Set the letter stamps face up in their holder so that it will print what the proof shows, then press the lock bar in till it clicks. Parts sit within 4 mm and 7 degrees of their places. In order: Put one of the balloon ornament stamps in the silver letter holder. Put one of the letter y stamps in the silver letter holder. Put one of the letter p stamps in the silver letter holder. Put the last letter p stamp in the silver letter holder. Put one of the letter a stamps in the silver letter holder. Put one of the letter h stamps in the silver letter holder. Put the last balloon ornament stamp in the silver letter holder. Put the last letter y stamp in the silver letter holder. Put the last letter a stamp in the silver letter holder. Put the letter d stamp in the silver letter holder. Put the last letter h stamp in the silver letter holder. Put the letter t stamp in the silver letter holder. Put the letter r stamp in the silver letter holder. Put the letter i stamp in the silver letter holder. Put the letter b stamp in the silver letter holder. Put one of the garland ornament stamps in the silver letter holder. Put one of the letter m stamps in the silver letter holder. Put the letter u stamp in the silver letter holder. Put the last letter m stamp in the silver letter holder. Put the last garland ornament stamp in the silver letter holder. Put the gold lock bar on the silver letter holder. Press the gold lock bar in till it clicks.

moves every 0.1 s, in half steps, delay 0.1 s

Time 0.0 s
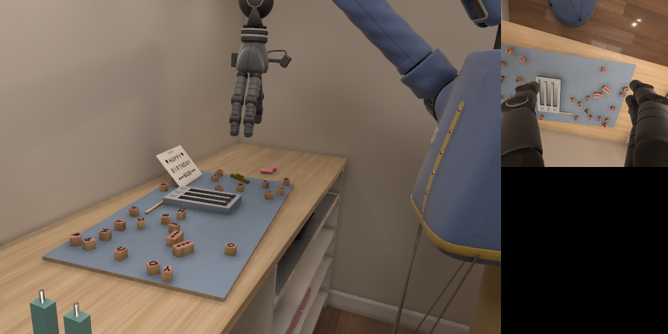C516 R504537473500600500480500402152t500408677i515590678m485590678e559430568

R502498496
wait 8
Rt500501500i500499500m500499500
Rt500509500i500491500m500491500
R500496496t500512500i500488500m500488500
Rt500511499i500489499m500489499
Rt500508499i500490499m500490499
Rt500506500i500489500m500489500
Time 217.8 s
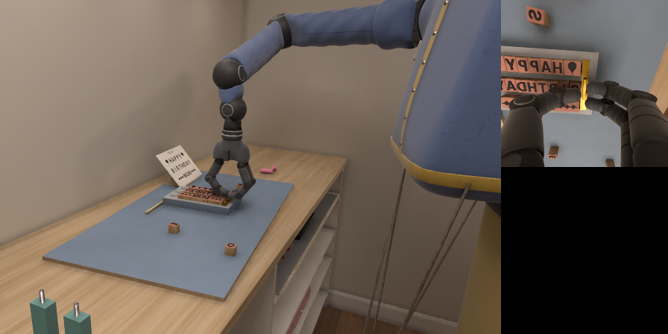C516 R492602520500600500596500472008t500483659i515513660m485513661e531475611

hold
hold
Rt500501500i500501500
R502492496
R501486498501498503500
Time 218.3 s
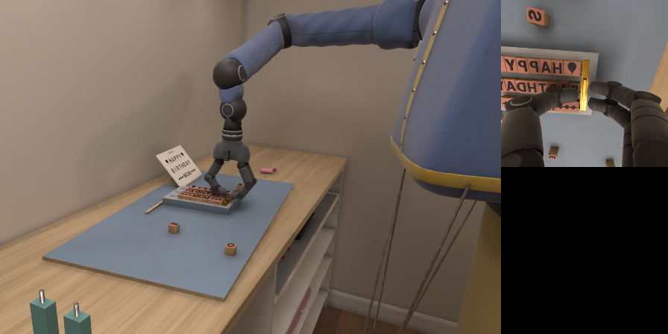C516 R492602520500600500596500472014t500480659i515516660m485517660e531475611

R496484503502498508500t500502500
R493486505504500514500
R488490505506502519500
R488494505506500519500e508494507
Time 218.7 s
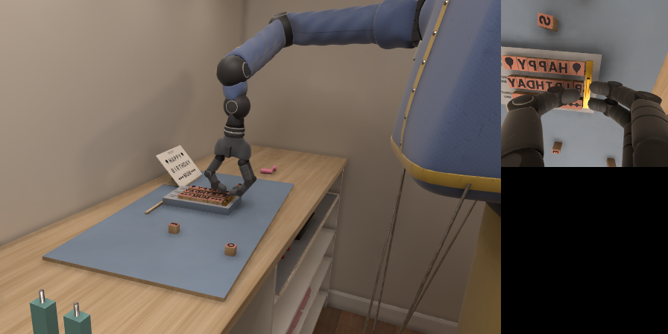C516 R491599521493600502596508473013t500482659i515517660m485517660e532473612

R492498502504500514500e506498506
R495498502504500509500
R500502500502500505500
R501504498
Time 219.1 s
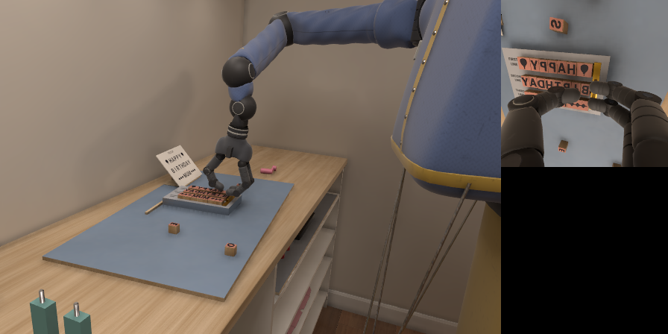C516 R488599522484599505595517473012t500482659i515517660m485517660e532473613

R503506499
R501506498
R501508498
R502508496
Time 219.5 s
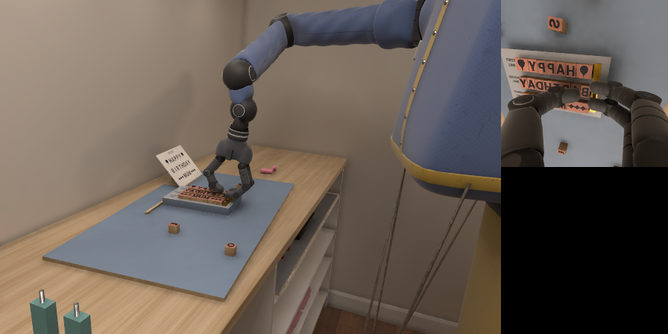C516 R489601523483598505595517473012t500482659i515517660m485517660e533474613

R502508496
R502510496
R501512498
R499512497i500502503m500503503
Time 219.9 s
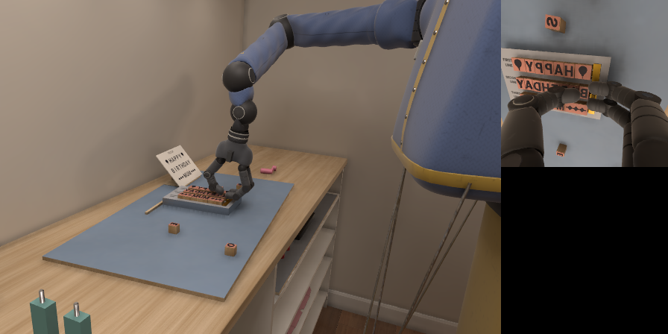C516 R489602523483598505595517473010t500482659i515515658m485514658e533475613

R499514497i500503504
Ri500504504m500504504
Ri500504505
Ri500505505m500505505
R499510497i500505506m500506505
R499502497i500506506m500506506
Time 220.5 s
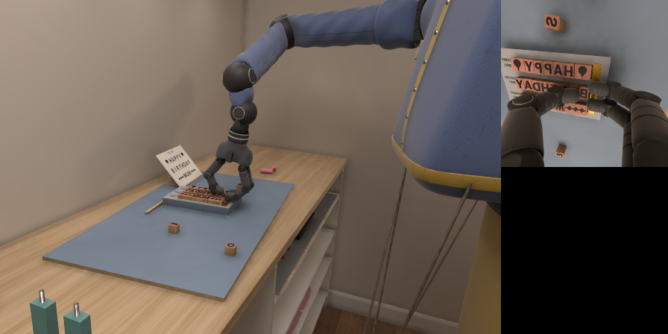C516 R489603523483598505595517473010t500482658i515515657m485514658e533476613

R501494498i500506506m500507506
R501486498i500506506
R502478496
R502470496m500502501
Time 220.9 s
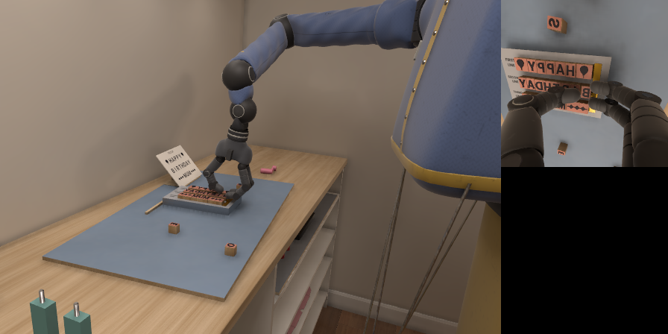C516 R488601523483598504595517473015t500482659i515519663m485519663e533475613

R504464497499500497500i500498498m500497498
R502462496499500493500i500496496m500496497
R499466497497500489500e502474501
R499472497498500487500m500498498
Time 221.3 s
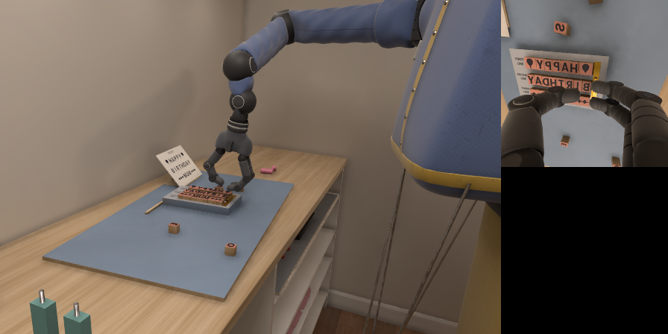C516 R489594523485599504595515473015t500482659i515519662m485519662e534470614

R501482498498500492500i500499499
hold
hold
R501498498
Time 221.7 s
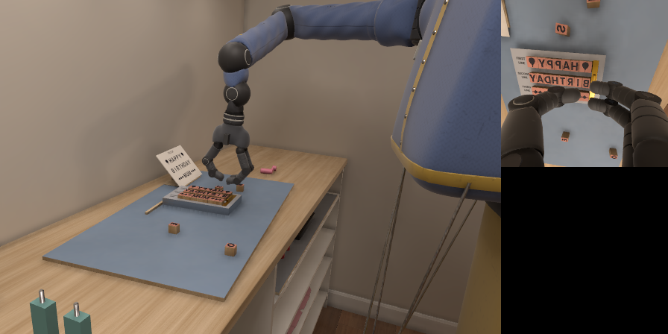C516 R489591523491600502596509473012t500482659i515517660m485517660e534467614

Rt500496500i500504500m500504500
R499492497501500498500t500487500i500512500m500513500
R499482497t500482502i500520505m500520505
R496468498499500497500t500482510i500525517m500525517e504470500
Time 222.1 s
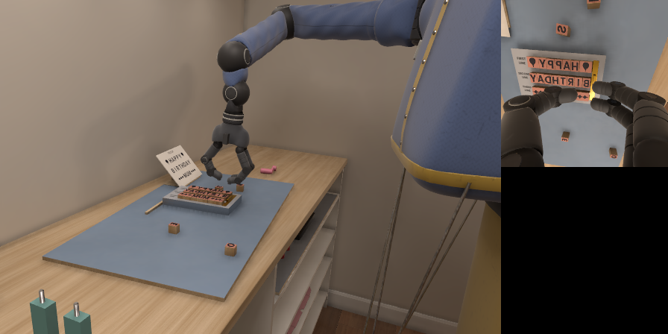C516 R488590523492600502596508473028t500474659i515524661m485524660e533467613

R494458499499500497500t500474517i500521515m500521515e504448497
R493450501498500495500t500474513i500522509m500522509e505450496
R491448500498500495500t500473507i500526503m500522503
R493450501498500495500t500474502i500530502m500525502
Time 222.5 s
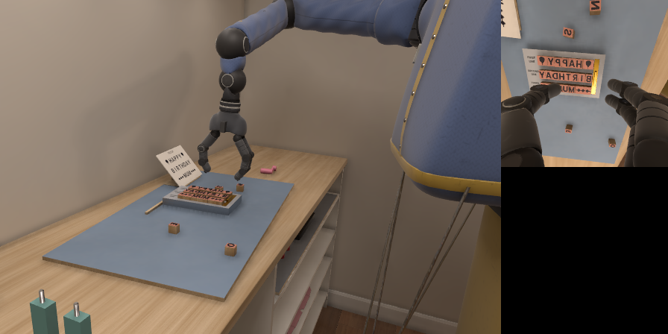C516 R487581523494600501596506473088t500443676i515553677m485553677e534457612

R492450502499500493500t500471500i500525501m500528501
R491454500t500479500i500518501m500523501e502456492
R492460498500500496500i500512500m500514500e500440487
R495468497t500495499i500507499m500506499e504458493
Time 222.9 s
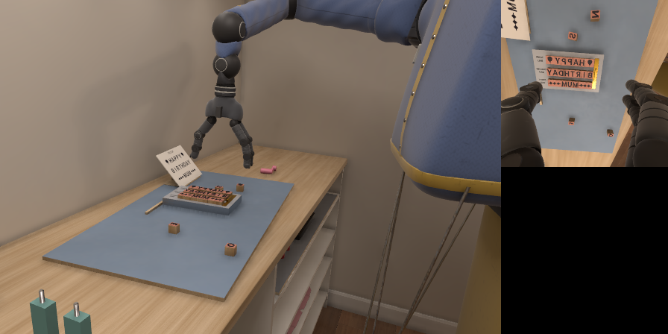C516 R485571524498600500596502473152t500411677i515586679m485587679e535449612

R498474499499500497500
R500486500t500499500
R501492498m500501500
hold
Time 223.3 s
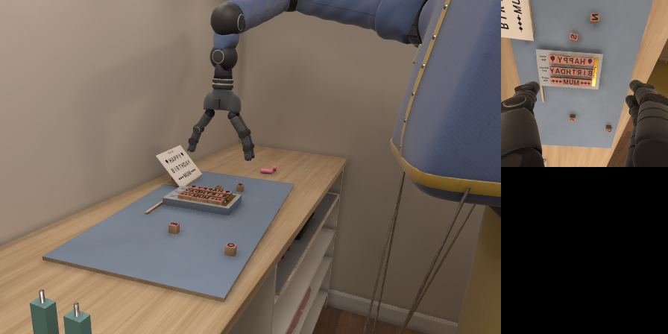C516 R484567524500600500596500473152t500408676i515590678m485590678e535443611

hold
hold
hold
hold
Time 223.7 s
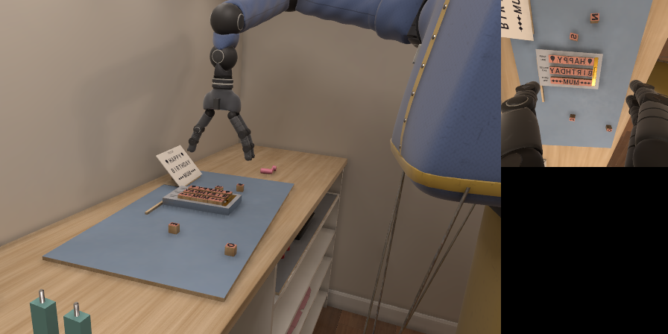C516 R484567524500600500596500473152t500408677i515590678m485591678e535443611

hold
hold
hold
hold
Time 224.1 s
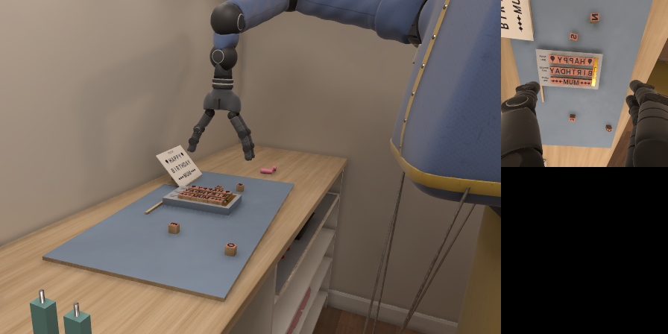C516 R484567524500600500596500473152t500408677i515590678m485591678e535443611

hold
hold
hold
hold
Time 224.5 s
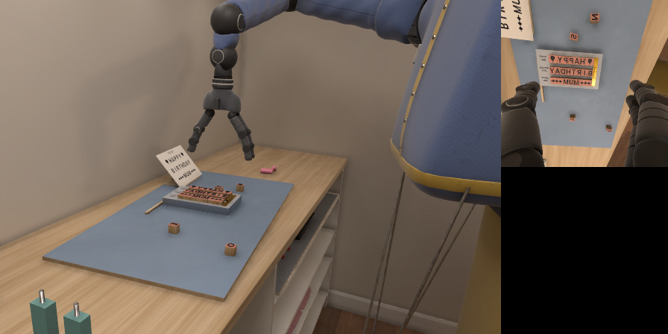C516 R484567524500600500596500473152t500408677i515590678m485591678e535443611

done
